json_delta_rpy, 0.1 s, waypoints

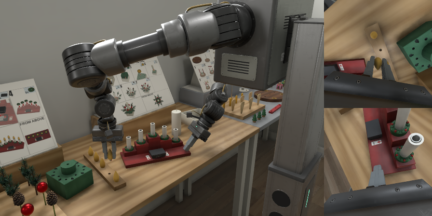R 326 54 812, 30 54 -78, 88 -48 0, 0. L 449 385 876, 1 0 -100, 73 68 0, 21. Base. Camera -339 942 1432, 63 -69 -36, -74 -67 -2

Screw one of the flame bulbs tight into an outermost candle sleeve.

{"right": {"position": {"x": 0.5, "y": 0.7, "z": -3.6}, "rotation": {"roll": -0.3, "pitch": 0.2, "yaw": 0.1}}, "left": {"position": {"x": 3.7, "y": -23.4, "z": 20.6}, "rotation": {"roll": 0.0, "pitch": 0.4, "yaw": 0.0}, "grip": 0.00}}
